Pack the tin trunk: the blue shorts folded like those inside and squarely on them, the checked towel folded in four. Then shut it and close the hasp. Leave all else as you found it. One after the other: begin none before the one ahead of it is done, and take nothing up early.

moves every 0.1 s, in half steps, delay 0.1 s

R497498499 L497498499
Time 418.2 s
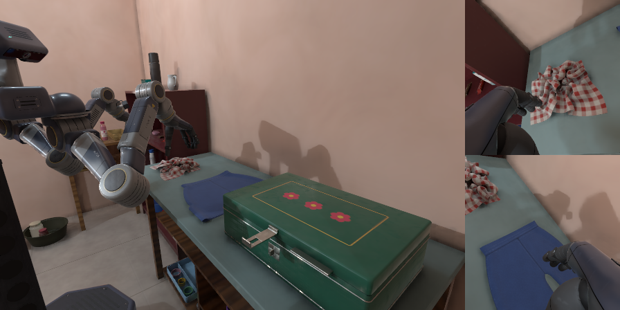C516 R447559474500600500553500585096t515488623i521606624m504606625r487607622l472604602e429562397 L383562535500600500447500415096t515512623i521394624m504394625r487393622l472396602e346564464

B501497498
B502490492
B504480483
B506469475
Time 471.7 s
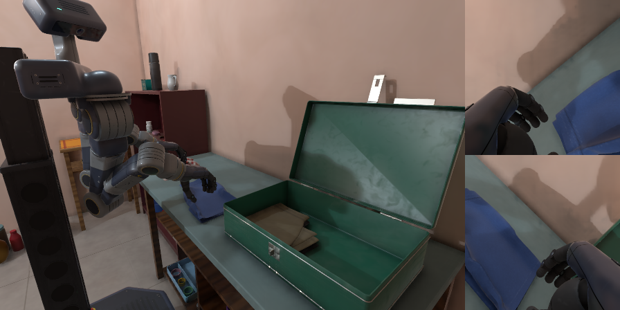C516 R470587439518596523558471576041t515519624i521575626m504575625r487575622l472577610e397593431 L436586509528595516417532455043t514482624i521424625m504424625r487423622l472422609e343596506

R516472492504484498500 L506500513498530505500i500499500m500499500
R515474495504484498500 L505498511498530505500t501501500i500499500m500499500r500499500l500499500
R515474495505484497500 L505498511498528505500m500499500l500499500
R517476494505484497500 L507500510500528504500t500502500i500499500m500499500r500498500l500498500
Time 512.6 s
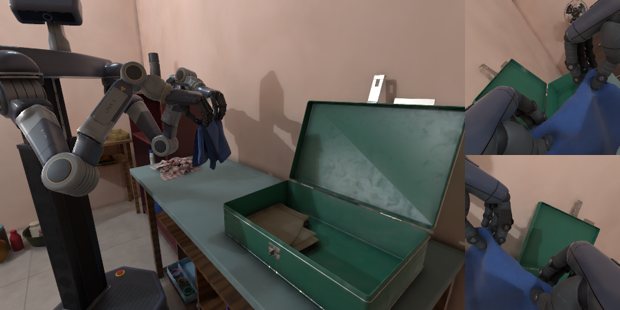C516 R475532449535591523592462510003t518541623i519559626m504558625r487552622l472554609e403553389 L482532476523592469429538559003t516458622i521440626m505441625r488446622l473445609e422564511

B517464527
B519460530
B521456533
B523452536
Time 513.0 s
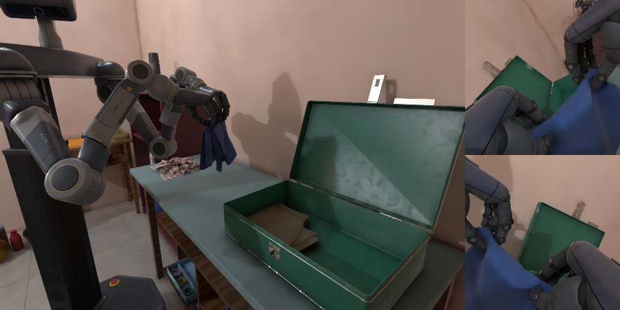C516 R483532441532591526591462519003t519541623i519559626m504557625r487552622l472554609e416553376 L486532470526592472423538552003t516458622i521440626m505441625r488446622l473445609e424564500

B525448539
B527444542
B528442544
B530440545
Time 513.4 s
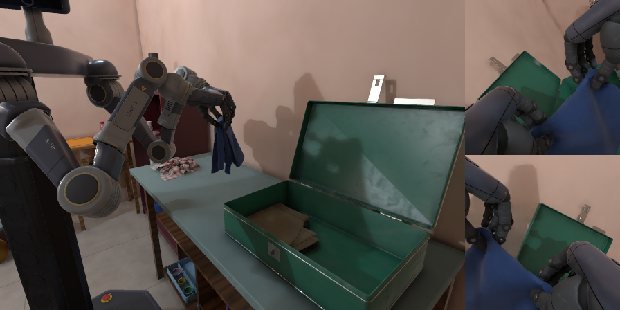C516 R494532433529591530588462530003t519541623i519559626m504557625r487552622l472554609e436553360 L494532461529592475417537542003t516458622i521440626m505441625r488446622l473445609e427564483

B531438546
B531437548
B532436549
B532435549
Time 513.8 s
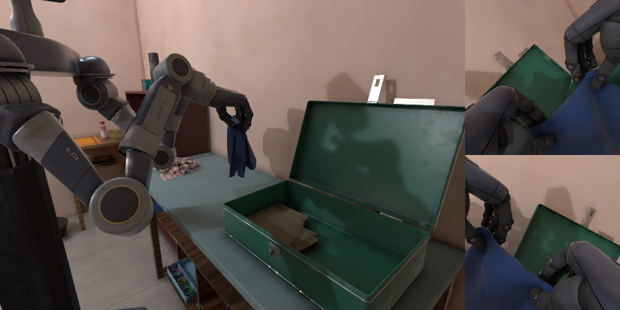C516 R506532426525591534583462541003t519541623i519559626m504557625r487552622l472554609e461553344 L502532454532592479413537531003t516458622i521440626m505441625r488446622l473445609e434564466

B532435548
B532436548
B532437548
B531438547
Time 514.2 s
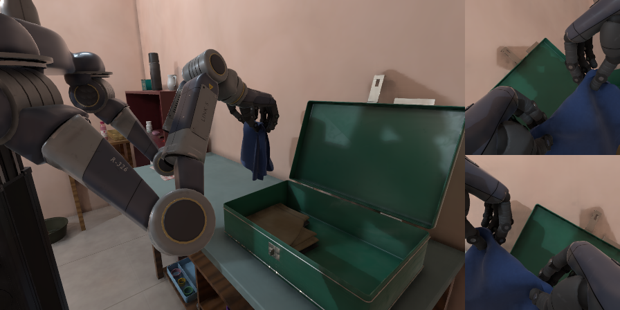C516 R520532420519591537576462553003t519541623i519559626m504557625r487552622l472554609e488553333 L513532447535592484409537518003t516458622i521440626m505441625r488446622l473445609e444564449

B529440545
B528443543
B527446541
B525449539
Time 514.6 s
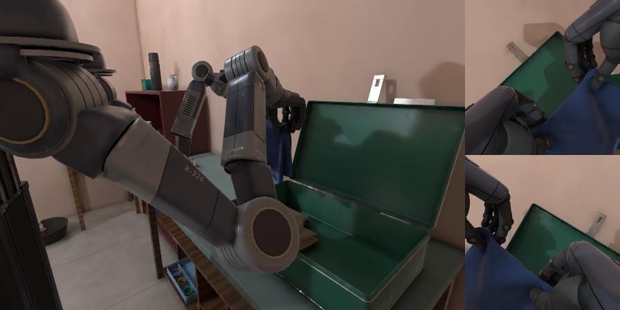C516 R536532416513591540567462564002t519541623i519559626m504557625r487552622l472554609e514553326 L524532442537592490407537504003t515459622i521440626m505441625r488446622l473445609e455564435

B523452536
B521456533
B519460530
B516465526
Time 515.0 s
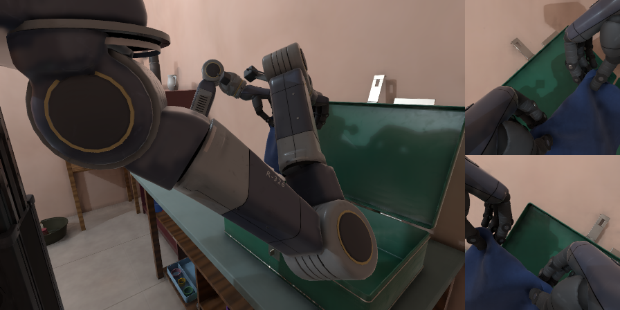C516 R548532415509591541560462570002t520541623i519559626m504557625r487552622l472554609e534553323 L533532440538592494407537494003t515459622i521440626m505441625r488446622l473445609e464564425

B514469522
B512474519
B509480515
B507486511
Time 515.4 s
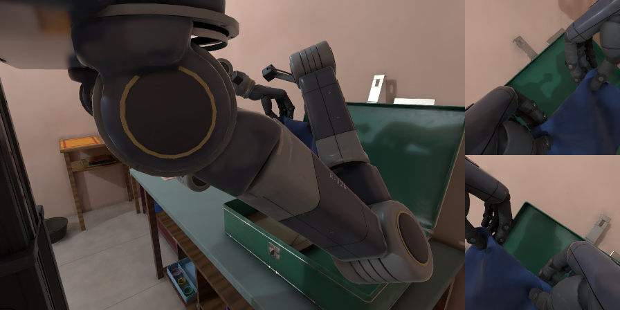C516 R553532415507591541556462574002t520541623i519559626m504557625r487552622l472554609e546553322 L538532439538592496408537489003t515459622i521440626m505441625r488446622l473445609e470564420

B504491507
hold
hold
hold
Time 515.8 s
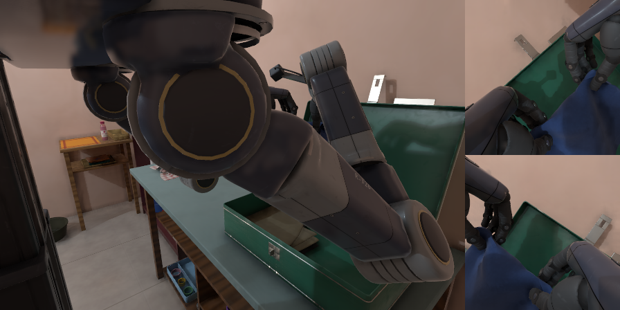C516 R555532415506591541555462575002t520541623i519559626m504557625r487552622l472554609e549553322 L539532439538592496408537487003t515459622i521440626m505441625r488446622l473445609e472564419

hold
hold
hold
hold
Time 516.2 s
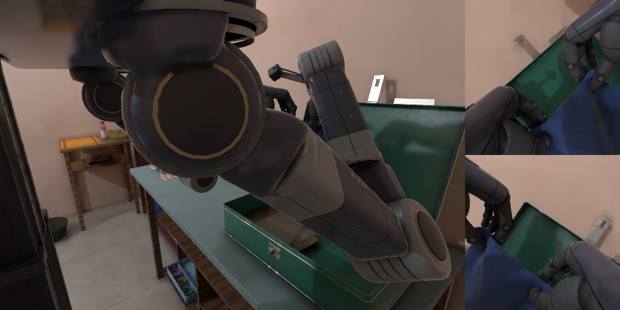C516 R555532415506591541555462575002t520541623i519559626m504557625r487552622l472554609e549553322 L539532439538592496408537487003t515459622i521440626m505441625r488446622l473445609e472564419

hold
hold
hold
hold
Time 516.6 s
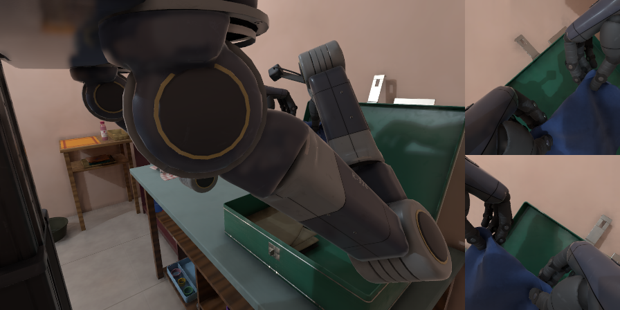C516 R555532415506591541555462575002t520541623i519559626m504557625r487552622l472554609e549553322 L538532439538592496408537487003t515459622i521440626m505441625r488446622l473445609e472564419

hold
hold
hold
hold
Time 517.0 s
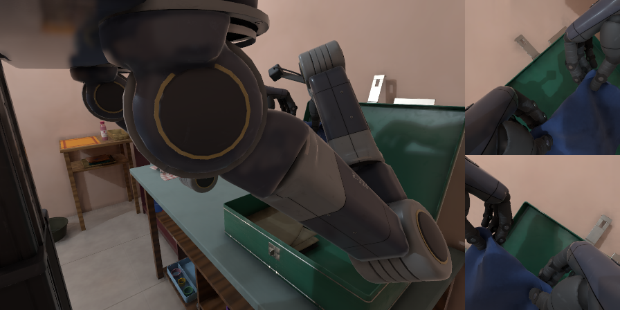C516 R555532415506591541555462575002t520541623i519559626m504557625r487552622l472554609e549553322 L539532439538592496408537487003t515459622i521440626m505441625r488446622l473445609e472564419

hold
hold
hold
hold
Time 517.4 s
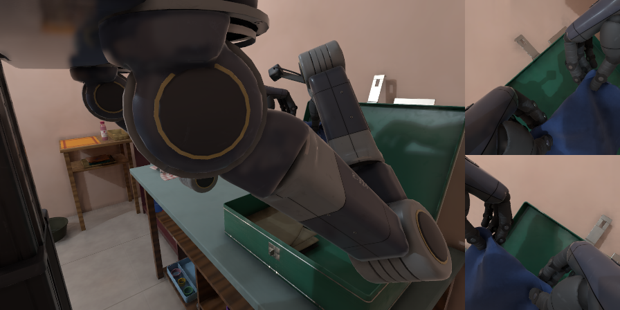C516 R555532415506591541555462575002t520541623i519559626m504557625r487552622l472554609e549553322 L539532439538592496408537487003t515459622i521440626m505441625r488446622l473445609e472564419

hold
hold
hold
hold
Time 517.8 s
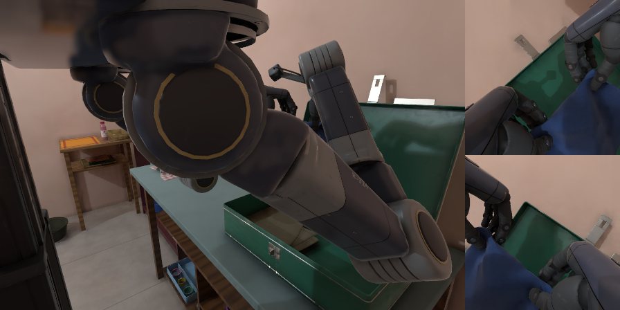C516 R555532415506591541555462575002t520541623i519559626m504557625r487552622l472554609e549553322 L539532439538592496408537487003t515459622i521440626m505441625r488446622l473445609e472564419

hold
hold
hold
hold
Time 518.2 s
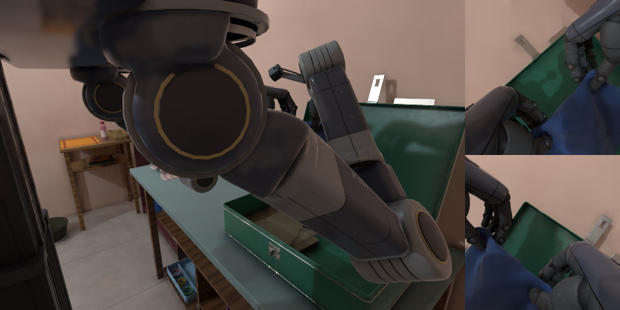C516 R555532415506591541555462575002t520541623i519559626m504557625r487552622l472554609e549553322 L539532439538592496408537487003t515459622i521440626m505441625r488446622l473445609e472564419

hold
hold
hold
R501512502 L501512502
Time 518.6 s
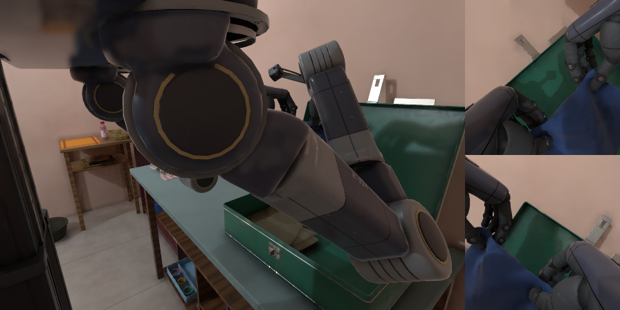C516 R555532415506591541555462575002t520541623i519559626m504557625r487552622l472554609e549553322 L539532439538592496408537487003t515459622i521440626m505441625r488446622l473445609e472564419

R504526503 L504526503
R504532505 L504532505
R504532505 L504532505
R507532505 L504532505
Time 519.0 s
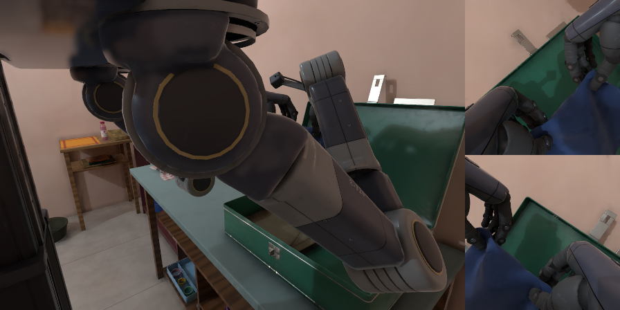C516 R556537416506591541555462575002t520541623i519559626m504557625r487552622l472554609e546557320 L540538440538592496408537487003t515459622i521440626m505441625r488446622l473445609e468568417

R507532505 L504530505
R505530506 L505530506
R505530506 L505530506
R507530505 L505530506
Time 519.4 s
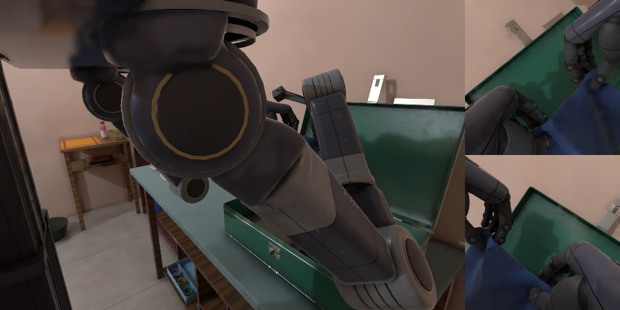C516 R558546418506591541555462575002t520541623i519559626m504557625r487552622l472554609e542561318 L542546441538592496408537487003t515459622i521440626m505441625r488446622l473445609e464571414

R508530507 L506530508
R509530509 L509530509
R509530509 L509530509
R511530508e495506494 L509530509
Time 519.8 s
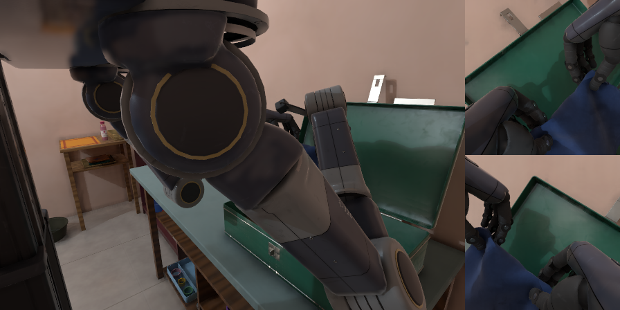C516 R560552420506591541555463575002t520541623i519559626m504557625r487552622l472554609e539564317 L543552443538592496408537487003t515459622i521440626m505441625r488446622l473445609e461573413

R511528508 L509530509
R509528509 L508528507
R506530508 L505528506
R503530505 L500530504
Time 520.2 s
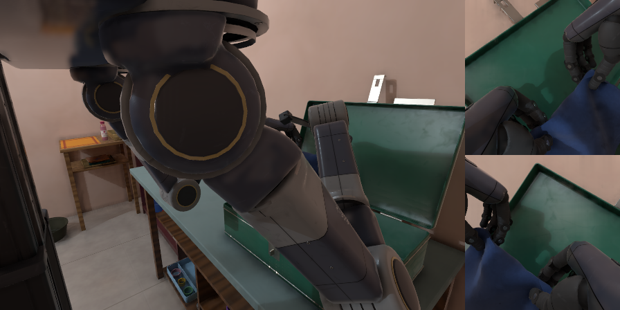C516 R562559422506591541555463575002t520541623i519559626m504557625r487552622l472554609e538565316 L546558445538592496408537487003t515459622i521440626m505441625r488446622l473445609e458574411

R498530501 L496530502
R492530497 L493530499
R488530495 L488530495
R486528494498500501500 L488528493
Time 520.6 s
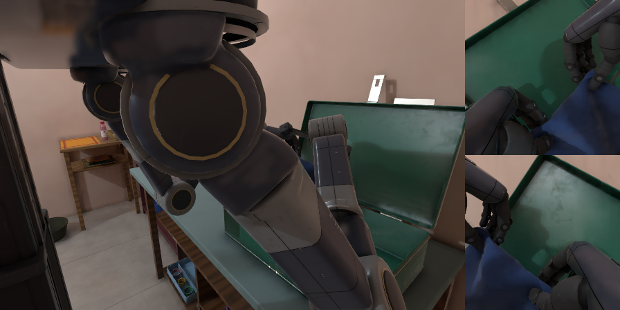C516 R562567422506591541555462575002t520541623i519559626m504557625r487552622l472554609e533569314 L545567446538592496408537487003t515459622i521440626m505441625r488446622l473445609e454577409

R485528492497498504500 L487528491499500503500
R484526490498498505500 L483526488500500504500
R483526488498498505500 L482524486500500504500
R480524487497498504500 L480524487500500504500
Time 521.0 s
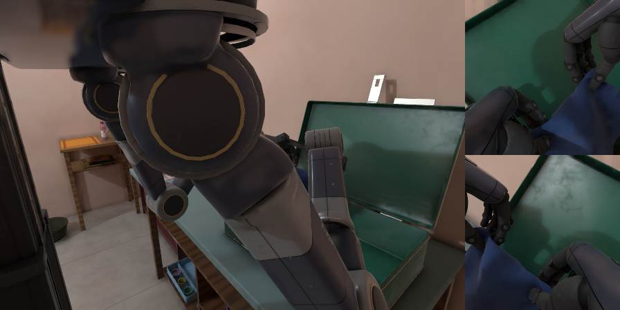C516 R559572421503592540555465576002t520541623i519559626m504557625r487552622l472554609e529572312 L542572444536593496407535487003t515459622i521440626m505441625r488446622l473445609e450579406

R480522487497498504500 L480524487500500504500
R480524486498498505500e487508486 L480524486500500504500
R480522486498498505500e486508485 L480522486500500504500
R480522486498498505500 L480522486
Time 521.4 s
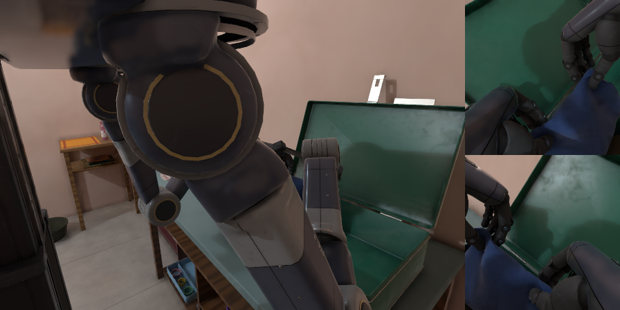C516 R555578418500592539555468577002t520541623i519559626m504557625r487552622l472554609e525574309 L538578441533594496406532487003t515459622i521440625m505441625r488446622l473445609e445580402

R480520486497498504500 L480520486500500504500
R487512491496498502500 L487510491
L496502495
hold
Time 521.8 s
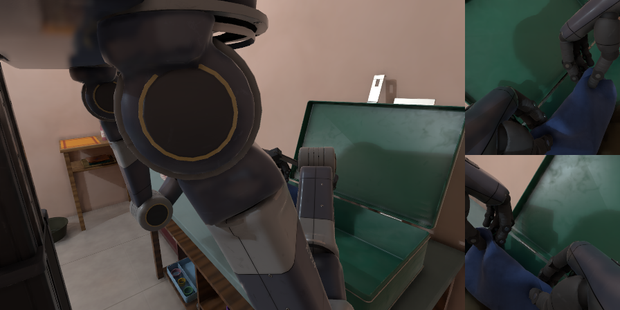C516 R552581416497593537555471578002t520541623i519559626m504557625r487552622l472554609e522575308 L535581439531595496405530487003t515459622i521440625m505441625r488446622l473445609e442581401

hold
hold
hold
R489506492499498503500 L488508495
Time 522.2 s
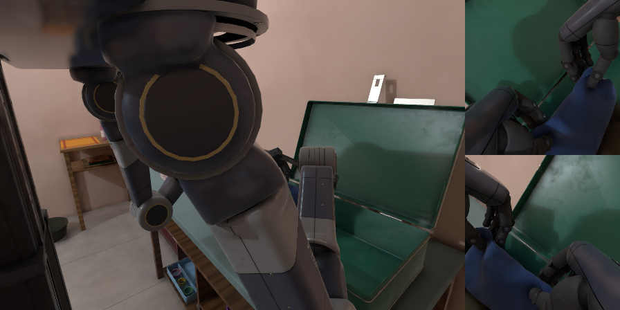C516 R552581416497593537555471578002t520541623i519559626m504557625r487552622l472554609e522575308 L535581439531595496405530487003t515459622i521440625m505441625r488446622l473445609e442581401

R480516486498498505500 L480516487501500502500
R477520485 L476518483500500504500
R477520485497498504500 L476518483500500504500
R477520485498498505500 L477520485
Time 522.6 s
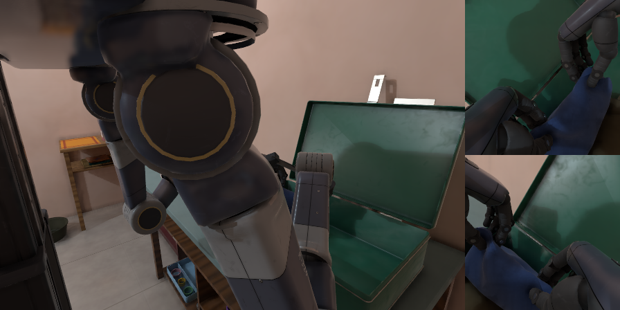C516 R547586412493593535555474580002t520541623i519559626m504557624r487552622l472554609e516578306 L530586435528596496405528487003t515459622i521440625m505441625r488446622l473445609e437582397

R477520485498498505500 L479520484500500504500
R477520485497498504500 L478520482
R476518483497498504500 L476520483500500504500
R476518483496498506500 L476518483500500504500
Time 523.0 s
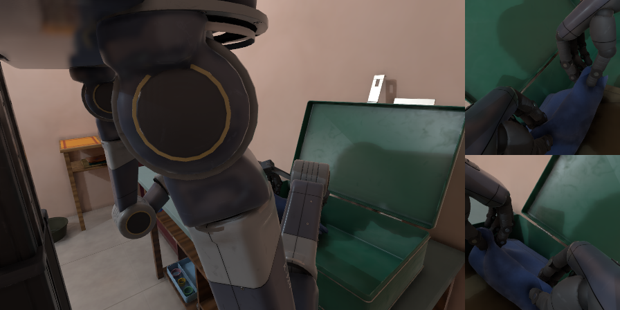C516 R542590409490594534554477581002t520541623i519559626m504556624r487552622l472554609e508580304 L525590432526597496404525487003t515459622i521440625m505441625r488446622l473445609e431582394

R477520485496498506500 L479518484
R479520484498496505500 L479520484500500504500
R478518482497496504500 L478520482500500504500
R478518482497498504500 L476518483500500504500
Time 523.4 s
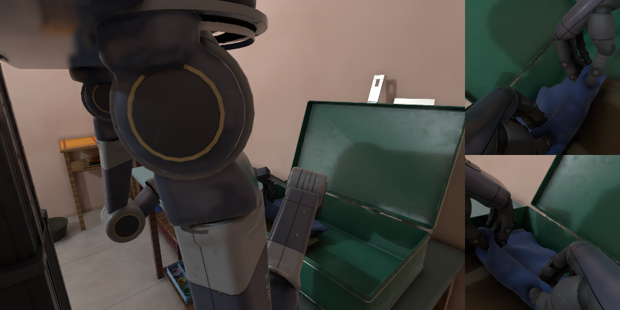C516 R538595406485594532554481582002t520541623i519559626m504556624r487552622l472554609e500582303 L521595429523597496403522487003t515459622i521440625m505441625r488446622l473445609e425582391

R477518485498498505500 L476518483
R477520485498498505500 L476518483500500504500
R478520482495498504500 L478518482
R476518483495498504500 L478518482500500504500
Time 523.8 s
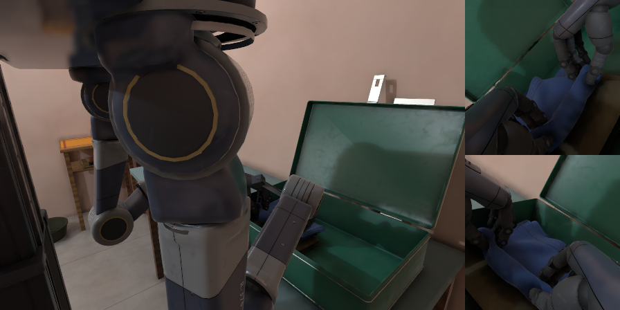C516 R532599402481594529553485583002t520541623i519559626m504556624r487552622l472554609e489582304 L515599425520598496403519487003t515459623i521440625m505441625r488446622l473445609e420581387

R477516485497498504500 L479518484
R486512489 L486510489499500503500t503476489
Rr500499500
R496506497 L496504497
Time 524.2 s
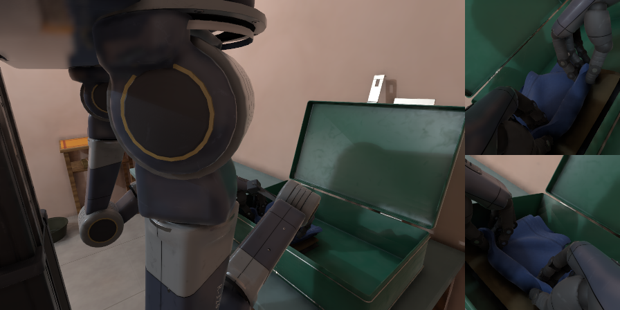C516 R530600400481594529553485584003t520541623i519559626m504557624r487553622l472554609e483582305 L513601423519598496402518487003t515459623i521440625m505441625r488446622l473445609e416581386

Li499517494
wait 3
Li500518493
hold
Lt503475488
R496506497499500503500t499521491i501484494m500493498r500501500l500501500 Lt503479490i499515494m500508497
